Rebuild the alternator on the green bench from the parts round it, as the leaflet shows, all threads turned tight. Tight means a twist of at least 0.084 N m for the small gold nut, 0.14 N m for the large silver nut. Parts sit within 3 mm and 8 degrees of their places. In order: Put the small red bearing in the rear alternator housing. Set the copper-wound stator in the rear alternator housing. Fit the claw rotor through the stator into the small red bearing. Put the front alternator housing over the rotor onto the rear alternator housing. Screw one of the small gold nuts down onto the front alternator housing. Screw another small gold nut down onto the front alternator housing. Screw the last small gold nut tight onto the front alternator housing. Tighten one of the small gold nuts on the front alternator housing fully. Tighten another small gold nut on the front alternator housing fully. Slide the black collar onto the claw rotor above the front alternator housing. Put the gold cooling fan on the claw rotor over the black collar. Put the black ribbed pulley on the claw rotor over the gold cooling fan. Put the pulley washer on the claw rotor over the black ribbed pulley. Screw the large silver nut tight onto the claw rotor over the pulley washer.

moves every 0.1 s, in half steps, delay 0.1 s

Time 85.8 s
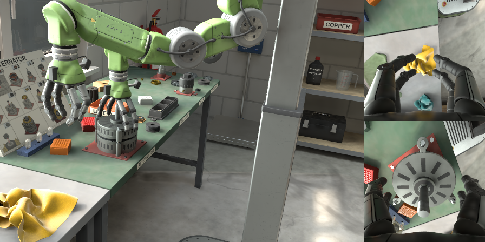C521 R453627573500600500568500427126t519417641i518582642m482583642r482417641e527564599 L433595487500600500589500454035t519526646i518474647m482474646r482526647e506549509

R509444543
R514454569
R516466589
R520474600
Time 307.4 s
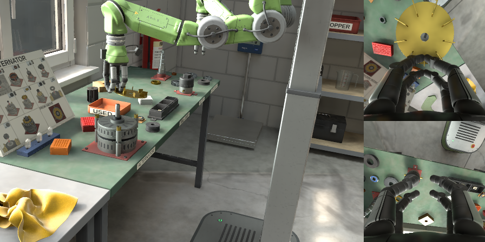C521 R528595737501600500492500400023t518481646i518520647m482519646r482481647e573555679 L451599569500600500549500413000t519505645i518494646m482495645r482504645e528546568

L522500465
L529502453502496500500
L531502449502494500500
L529504451
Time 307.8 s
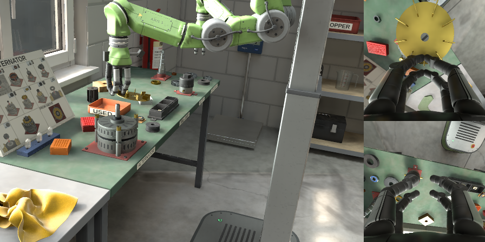C521 R528594737500600500492500400023t518481646i518520647m482519646r482481647e573556679 L456600561499600500551501414000t519505645i518494646m482495645r482504645e533549566

L521504463500498498500
L514502479500498498500
L508500490
hold
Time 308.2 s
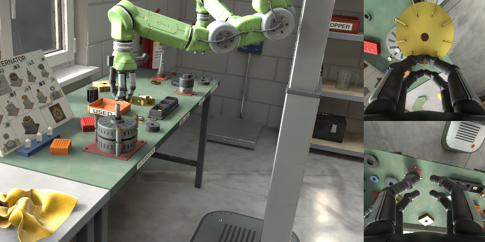C521 R528594737500600500492500400023t518481646i518520647m482519646r482481647e573556679 L459601554500600500553500415000t519505645i518494646m482495645r482504645e535549565

hold
hold
L496498503502500498500
L489502504503500495500
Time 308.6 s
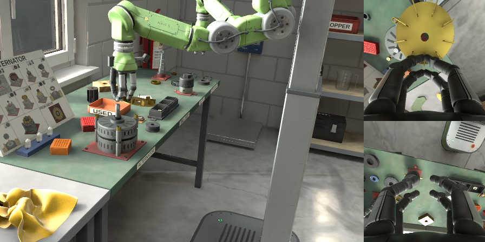C521 R528594737500600500492500400023t518481646i518520647m482519646r482481647e573556679 L459601554501600501553500415000t519505645i518494646m482495645r482504645e534549565

L482506510505500493500
L472506514507500493500
L465506519507500494500
L462506522505500495500
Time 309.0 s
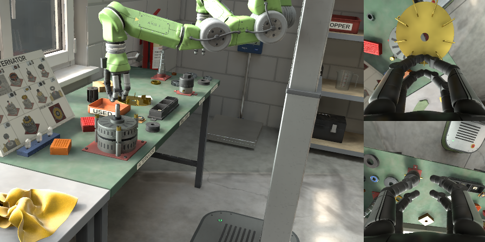C521 R528594737500600500492500400023t518481646i518520647m482519646r482481647e573556679 L453603558506600505553501415000t519505645i518494646m482495645r482504645e526547564

L460506522505500493500
L460506522507500494500
L464508522507500494500
L471510518505500495500
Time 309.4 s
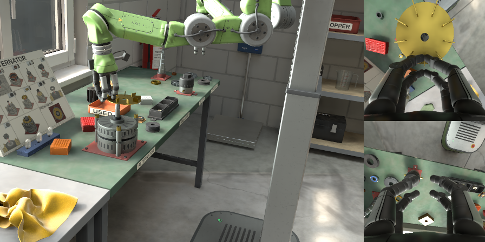C521 R528594737500600500492500400023t518481646i518520647m482519646r482481647e573556679 L444605563511599509553501415000t519505645i518494646m482495645r482504645e514545564

L478510513504500497500
L487512509
L496514503
L502516500
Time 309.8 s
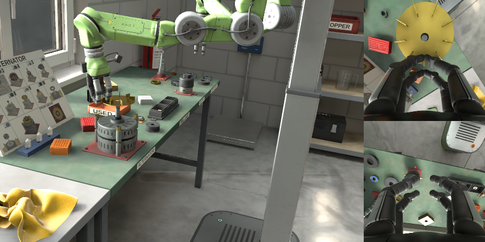C521 R528594737500600500492500400023t518481646i518520647m482519646r482481647e573556679 L440609565513599510553502415000t519505645i518494646m482495645r482504645e510545564

L502520500
L502526500
L502530500
L502534500
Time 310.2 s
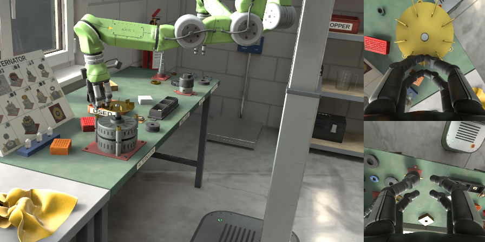C521 R528594737500600500492500400023t518481646i518520647m482519646r482481647e573556679 L440615565513599510553502415000t519505645i518494646m482495645r482504645e510547564

L502532500
L502524500
L502514500
L504508499
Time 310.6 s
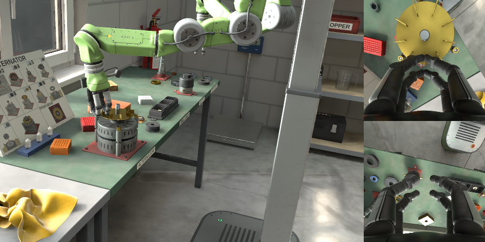C521 R528594737500600500492500400023t518481646i518520647m482519646r482481647e573556679 L440621565512599510553502415000t519505645i518494646m482495645r482504645e509550564

hold
hold
hold
hold
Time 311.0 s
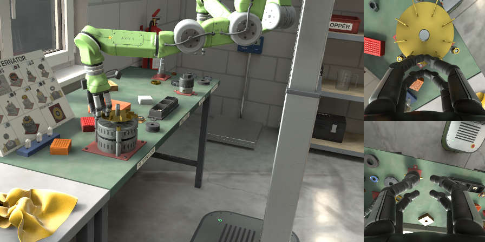C521 R528594737500600500492500400023t518481646i518520647m482519646r482481647e573556679 L441621565512599510553502415000t519505645i518494646m482495645r482504645e510550564

hold
hold
L502496502
hold
hold
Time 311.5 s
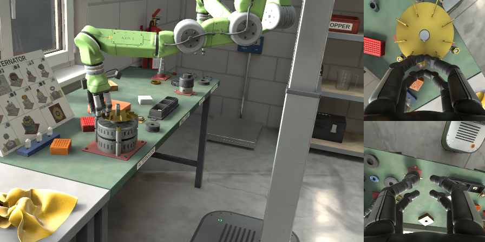C521 R528594737500600500492500400023t518481646i518520647m482519646r482481647e573556679 L441621565512599510553502415000t519505645i518494646m482495645r482504645e510550564

hold
L502498500t500485492i500523487m500522488r500478487
Lt501500500i500501500m500501500r500499500
Lt500501500i500499500m500499500r500501500
Lt500501500i500499500m500499500r500501500
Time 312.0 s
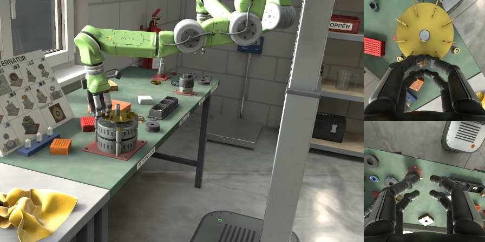C521 R528594737500600500492500400023t518481646i518520647m482519646r482481647e573556679 L440621565512599510553502415000t519507646i518493646m482494646r482505646e509550564

Lt500501499i500499499m500499499r500501499
Lt500502499i500498499m500498499r500502499
Lt500507500i500493500m500494500r500507500
Lt500507501m500494501r500507501
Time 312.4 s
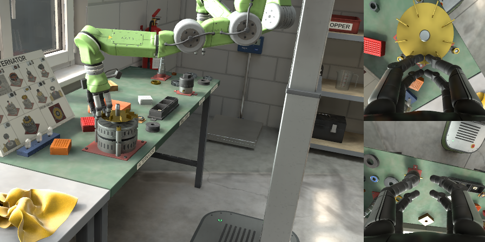C521 R528594737500600500492500400023t518481646i518520647m482519646r482481647e573556679 L441621565512599510553502415002t519509645i518491646m482491645r482507645e509550564

Lm500494501r500507501
Lm500497501
hold
L502496500
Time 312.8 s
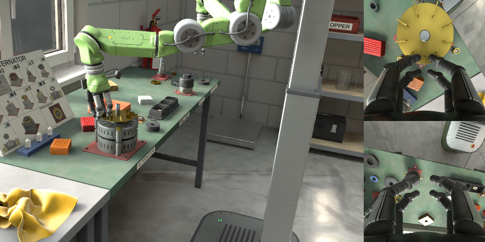C521 R528594737500600500492500400023t518481646i518520647m482519646r482481647e573556679 L441621565513599510553502415015t519515646i518485646m482485646r482515646e509550564

L502492500498500502500m500499500
L504484499493498507500
L504474501492498510500
L504466501492500512500
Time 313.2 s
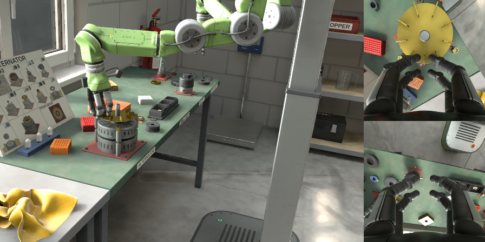C521 R528594737501600500492500400023t518481646i518520647m482519646r482481647e573556679 L441619565509599507554501416015t519515646i518484646m482485646r482515646e513550565

L502468502490502512500
L502476500490500510500
L502484500493500507500
L502492500
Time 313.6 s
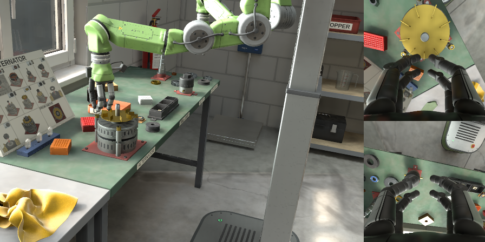C521 R528594737500600500492500400023t518481646i518520647m482519646r482481647e573556679 L441613565500600500553500415015t519515646i518484646m482484646r482515646e518551567

hold
hold
hold
L505490503t499503500i500497500m500497500r500503500e500484502
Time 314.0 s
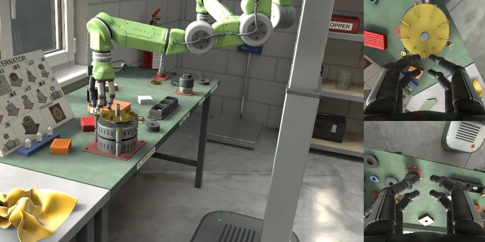C521 R528595737500600500492500400023t518481646i518520647m482519646r482481647e573556679 L441612565500600500553500415015t519515646i518484646m482484646r482515646e518551567

L510480508t499509500i500491500m500491500r500509500e505482503
L518474521t500514500i500486500m500486500r500514500e514490507
L530474537t500517500i500483500m500483500r500518500e523498512
L542478555t500516500i500483500m500483500r500517500
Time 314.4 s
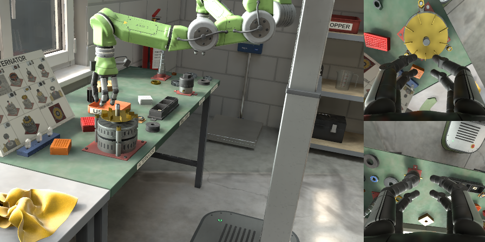C521 R528594737501600500492500400023t518481646i518520647m482519646r482481647e573555679 L444608570500600500553500415040t518529647i518472647m482472646r482528646e522548568

L552488565
L557496572t500505500m500494500
L558506576
L558518574i500499500
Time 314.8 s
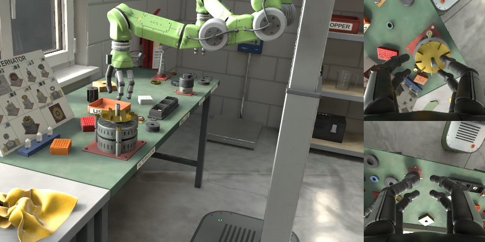C521 R528595737500600500492500400023t518481646i518520647m482519646r482481647e573555679 L456607586499600499553500415062t518539647i518461647m482462646r482539646e532549572

L555530571
L550544565
L547556560
L546562556
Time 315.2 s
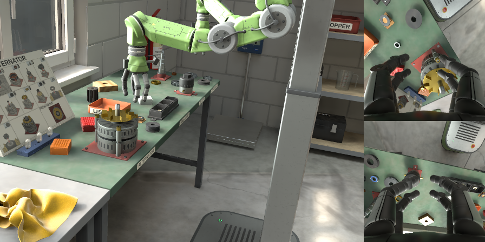C521 R528595737500600500492500400023t518481646i518520647m482519646r482481647e573555679 L467616601500600499553499415062t518539647i518461647m482462646r482539646e540552573

L544566554
L541570553
L540570549
L535562544
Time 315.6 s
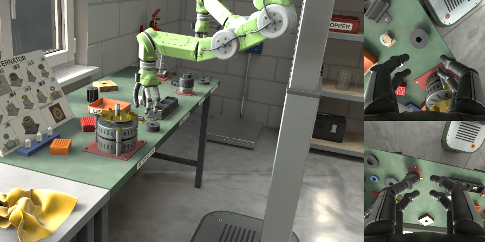C521 R528595737500600500492500400023t518481646i518520647m482519646r482481647e573555679 L477631613500600499553499415062t518539647i518461647m482462646r482539646e543557575

L530552537
L522538526
L513522516
L507510507
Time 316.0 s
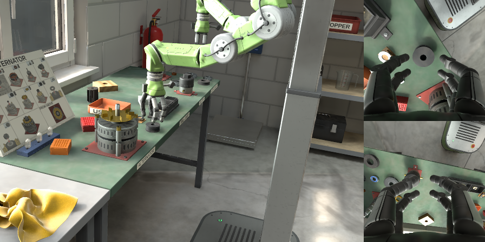C521 R528595737500600500492500400023t518481646i518520647m482519646r482481647e573555679 L481640619500600499553500415062t518539647i518461647m482462646r482539646e543559576

hold
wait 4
L500498498
hold
hold
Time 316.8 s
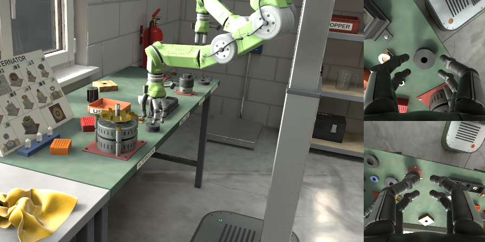C521 R528595737500600500492500400023t518481646i518520647m482519646r482481647e573555679 L481641619500600500553500415062t518539647i518461647m482462646r482539646e543559576

hold
L502504498
L502510498
L502516498
L502522498
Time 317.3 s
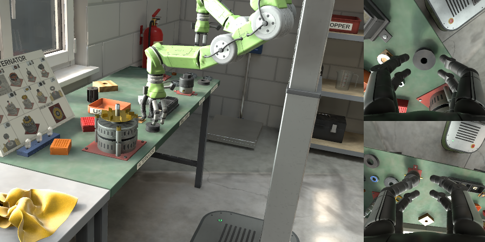C521 R528595737500600500492500400023t518481646i518520647m482519646r482481647e573555679 L481643619500600500553500415062t518539647i518461647m482462646r482539646e543560576

L504524497
L502520500
L502514498
L502508498
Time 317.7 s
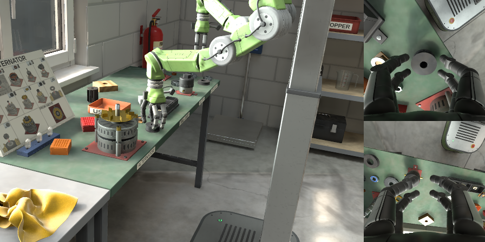C521 R528595737500600500492500400023t518481646i518520647m482519646r482481647e573555679 L482647619500600500553500415062t518539647i518461647m482462646r482539646e542561577

hold
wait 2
Lt500495500i500505500m500505500r500495500
hold
Lt500495500i500505500m500505500
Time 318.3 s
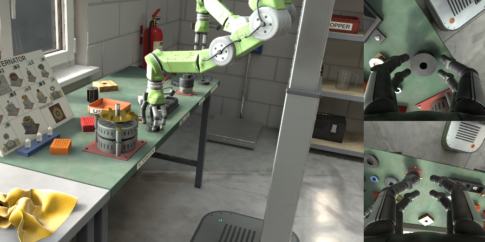C521 R528595737500600500492500400023t518481646i518520647m482519646r482481647e573555679 L482648619500600500553500415058t518537647i518463647m482463646r482537646e542562577

Lt500495500i500505500m500505500r500495500
Lt500495500i500505500m500505500r500495500
Lt500495500i500505500m500505500r500495500
Lt500495500i500501500m500505500r500495500
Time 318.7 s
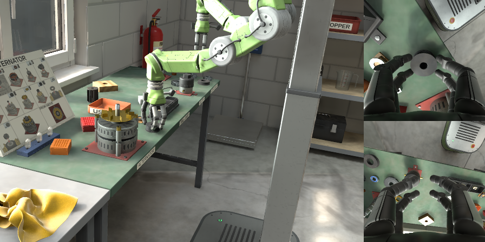C521 R528595737500600500492500400023t518481646i518520647m482519646r482481647e573555679 L482648619500600500553500415046t518530647i518468647m482469647r482531646e542562577

Lt500499500i500499500m500499500r500495500
Lm500499500r500499500
Lt500493498i500512498m500511498r500491498
Lt500485496i500523494m500523494r500482495
Lt500480493i500530490m500530490r500474491
L500496500i500527491
L500492498t500481494m500526491
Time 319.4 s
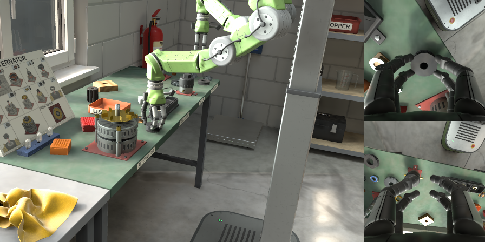C521 R528595737500600500492500400023t518481646i518520647m482519646r482481647e573555679 L482648619500600500553500415041t519528646i518471646m482472646r482527646e542562577

L497480495
L494466489
L488450482
L478432470
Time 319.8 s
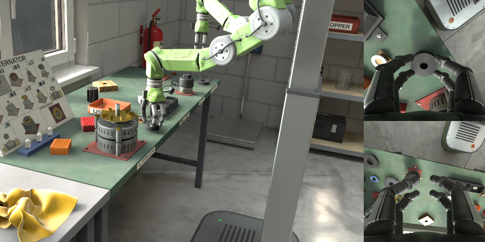C521 R528595737500600500492500400023t518481646i518520647m482519646r482481647e573555679 L480643617500600500553500415040t519527646i518471646m482472646r482527646e543560576

L471424459500500498500
L466422454
L463422448
L461420447
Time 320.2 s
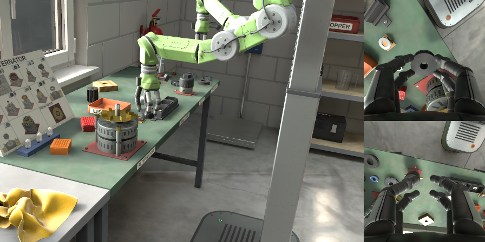C521 R528595737500600500492500400023t518481646i518520647m482519646r482481647e573555679 L474627608501600500553500415040t519527646i518471646m482472646r482527646e542554574

L459422447
L458428443
L455434440
L452442434e464488495
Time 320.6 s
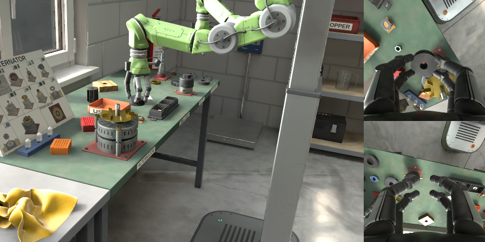C521 R528595737500600500492500400023t518481646i518520647m482519646r482481647e573555679 L464611596501600500553500415040t519527646i518471646m482472646r482527646e537549573

L449454429e458494492
L446468425
L447480429
L454490436
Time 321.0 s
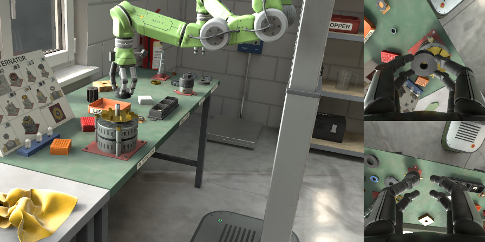C521 R528594737500600500492500400023t518481646i518520647m482519646r482481647e573555679 L452603581501600500553500415040t519527646i518471646m482472646r482527646e527547571

L465494450
L477496466
L490498482
L498496492
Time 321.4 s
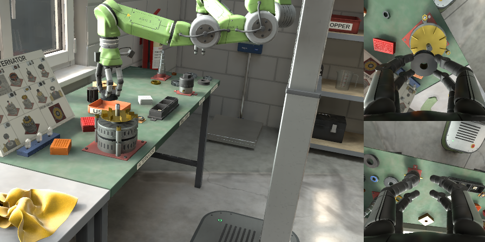C521 R528594737500600500492500400023t518481646i518520647m482519646r482481647e573555679 L445603571501600500553500415040t519527646i518471646m482472646r482527646e521547568

L502496500
hold
hold
hold
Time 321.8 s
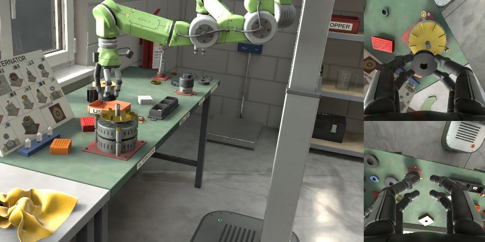C521 R528594737500600500492500400023t518481646i518520647m482519646r482481647e573555679 L445603571501600500553499415040t519527646i518471646m482472646r482527646e521547568

hold
L502498502t499482494i501526491m501526490r501475491
Li501526491m501526490r501475491
Li501526491m501526491r501475491
Li501526491m501526491r501475491
Li501526491m501526491r501475491
L504496499i501526491m501526491r501475491
L508496500500500502500i501526491m501526491r501475491
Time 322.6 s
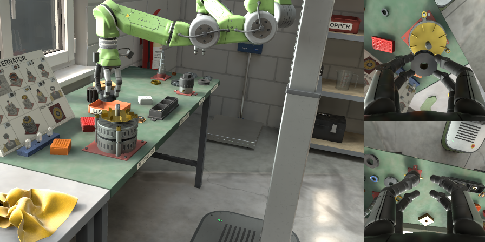C521 R528594737500600500492500400023t518481646i518520647m482519646r482481647e573555679 L445603571501600500553499415040t519527646i518471646m482472646r482527646e521547569

L513498502i501526492m501526491r501475491
L521500504i501526492m501526491r501475491
L529500504i501526491m501526491r501475491
L532504506i501526491m501526491r501475491
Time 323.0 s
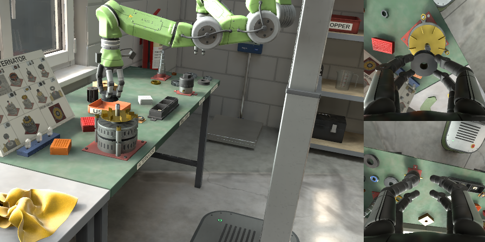C521 R528594737501600500492500400023t518481646i518520647m482519646r482481647e573555679 L448603572500600500553500415040t519527646i518471646m482472646r482527646e526548569

L529508504i502526491m502526491r502475491
L519510502i502526492m502526491r502475491
L511514502i502526492m502526491r502475491
L506520501i502526491m502526491r502475491
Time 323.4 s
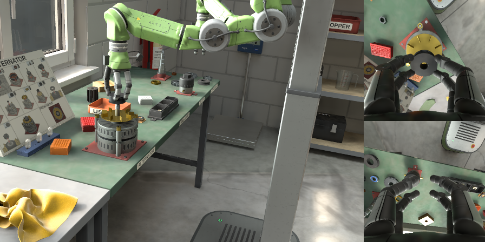C521 R528594737500600500492500400023t518481646i518520647m482519646r482481647e573555679 L453606573500600500553500415040t519527646i518471646m482472646r482527646e530550569

L502524500i502526491m502526491r502475491
L502526498i502526491m502526491r502475491
L502530500i502526492m502526491r502475491
L502528500i502526492m502526491r502475491
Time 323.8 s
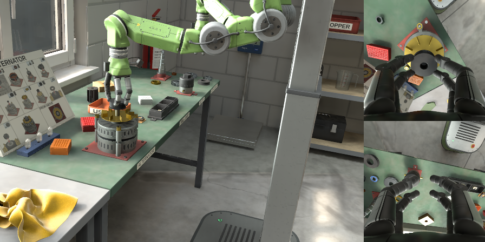C521 R528595737500600500492500400023t518481646i518520647m482519646r482481647e573555679 L453612573500600500553500415040t519527646i518471646m482472646r482527646e530552569

L502522500i502526491m502526491r502475491
L502512500i502526491m502526491r502475491
L502504498i502526491m502526491r502475491
Li502526492m502526491r502475491
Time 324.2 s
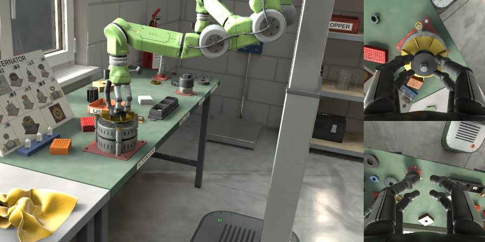C521 R528594737500600500492500400023t518481646i518520647m482519646r482481647e573555679 L453617573500600500553500415040t519527646i518471646m482472646r482527646e530554569

Li502526492m502526491r502475491
Li502526491m502526491r502475491
Li502526491m502526491r502475491
L502498500i502526491m502526491r502475491
Li502526491m502526491r502475491
Li502526491m502526491r502475491
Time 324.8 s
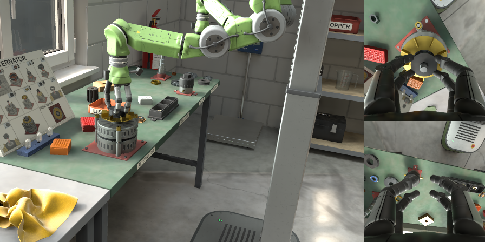C521 R528595737500600500492500400023t518481646i518520647m482519646r482481647e573555679 L453617573500600500553500415040t519527646i518471646m482472646r482527646e530554569

L502498500t499491498i501513497m501514497r501487497
Lt500501500i500501500m500501500r500499500
Li500499500m500499500r500501500
Lt500501500i500499500m500499500r500501500
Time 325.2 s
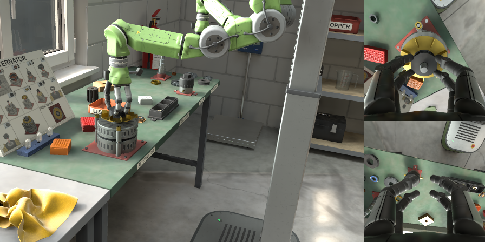C521 R528594737500600500492500400023t518481646i518520647m482519646r482481647e573555679 L453618573500600500553500415044t519529647i518469647m482470647r482529647e530554569

Lt500501500i500498500m500498500r500501500
Lt500502500i500498500m500498500r500502500
Lt500503500i500497500m500497500r500503500
Li500498500
Li500500499m500499500
